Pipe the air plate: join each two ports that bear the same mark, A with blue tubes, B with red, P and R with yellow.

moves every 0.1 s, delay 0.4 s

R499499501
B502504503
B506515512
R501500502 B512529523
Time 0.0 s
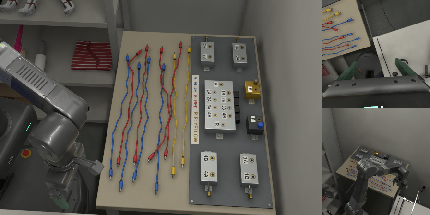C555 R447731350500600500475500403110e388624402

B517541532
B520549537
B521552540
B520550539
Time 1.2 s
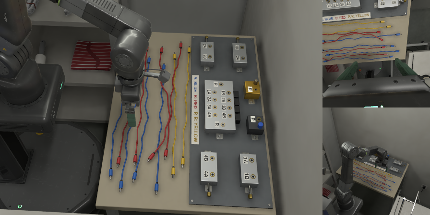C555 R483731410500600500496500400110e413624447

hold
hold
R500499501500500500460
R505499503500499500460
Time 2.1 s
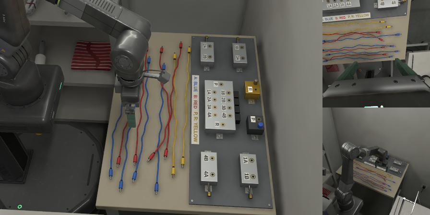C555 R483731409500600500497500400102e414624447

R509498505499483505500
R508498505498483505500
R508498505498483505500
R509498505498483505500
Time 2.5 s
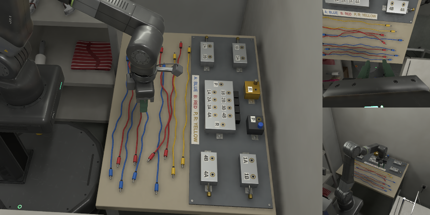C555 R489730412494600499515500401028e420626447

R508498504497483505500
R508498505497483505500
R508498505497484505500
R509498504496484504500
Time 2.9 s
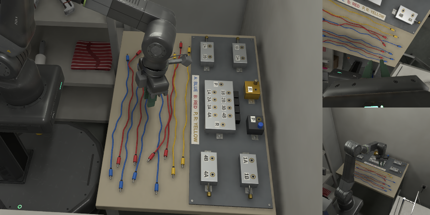C555 R494729414486599494540500409020e426628448

R509497504496483503500
R508498505496483503500
R508499505496483504500
R508498505496483504500
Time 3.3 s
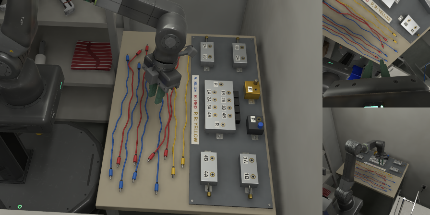C555 R498729416481597485563500422020e430631450

R508498504495484503500
R508498504495483502500
R508498505495483502500
R509497505495483501500
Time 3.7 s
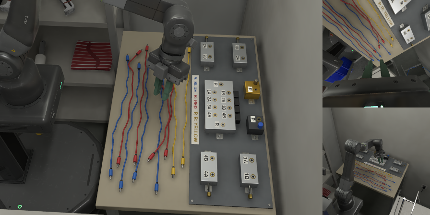C555 R502728418481595474581500441020e433632453

R511497506494483501500
R514497507495485501500
R514498507497490501500
R513498506499495500500
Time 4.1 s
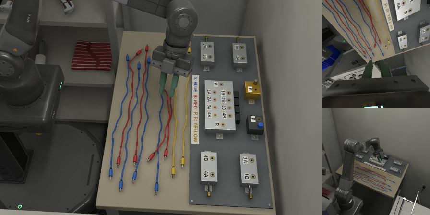C555 R506728420485592463593500464020e434632457

R507498503
hold
hold
hold
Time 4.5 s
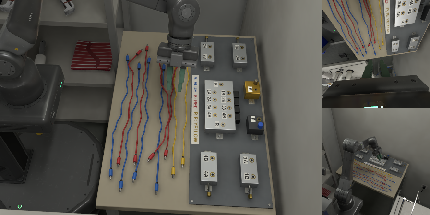C555 R512727423492589454599501485020e435633460

hold
hold
R498499500
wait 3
R499501500
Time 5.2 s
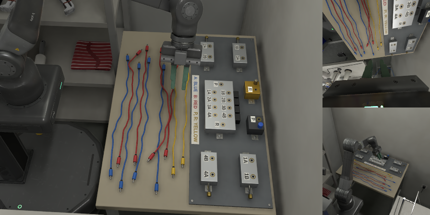C555 R514726424493589454599500486020e436634460

R499506500e500507500
R499512500e500514500
R499518500e500519500
R499523500e502521500
R499525499e502522500
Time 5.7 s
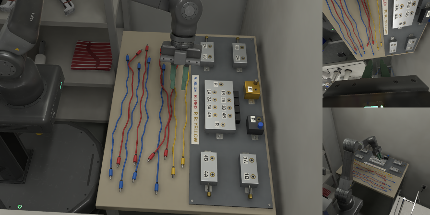C555 R514726424493589454599500486020e436634460

R499521499e501521500
R499519500e500520500
R499518501e500520501
R499519500e500520500
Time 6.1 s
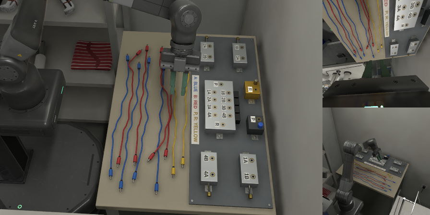C555 R514735424493589454599500486020e437641460

R499520500e500520500
R499519500e500520500
R499518500e500520500
R499518500e500520500
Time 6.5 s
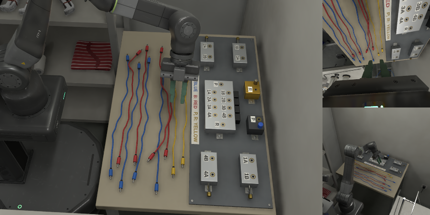C555 R514744424493589454599500486020e437651460

R499519500e500520500
R499516500e499519500
R499510500e498516500
hold
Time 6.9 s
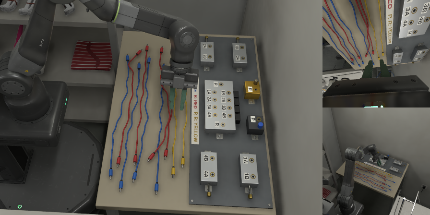C555 R514753424493589454599500486020e437659460

hold
hold
hold
hold
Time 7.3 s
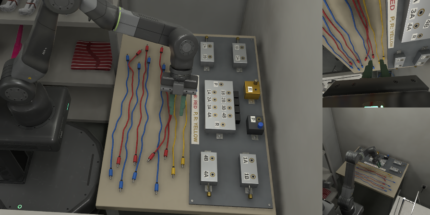C555 R514760424493589454599500486020e436668460

R497504497499500500500
R495509494498500500500
R494514490495500500500
R492518487490500501500
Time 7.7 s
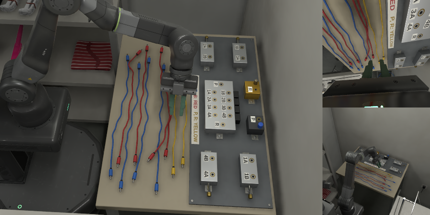C555 R514760424493589454599500486020e436668460

R491520486487500502500
R492520487486500502500
R492520487487500502500
R491520486489500501500
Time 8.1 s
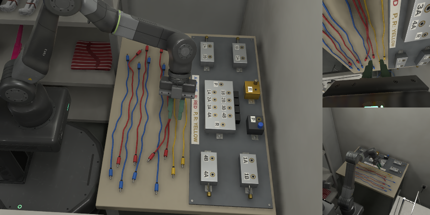C555 R512764421493587450599500486020e437668460

R492516489493500500500
R494510493
R497505496
hold
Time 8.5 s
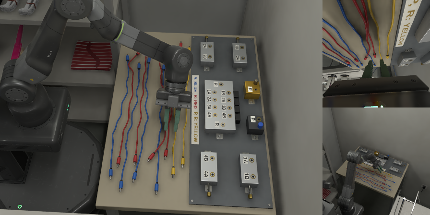C555 R509773415491575434599500486020e444673461

hold
hold
hold
hold
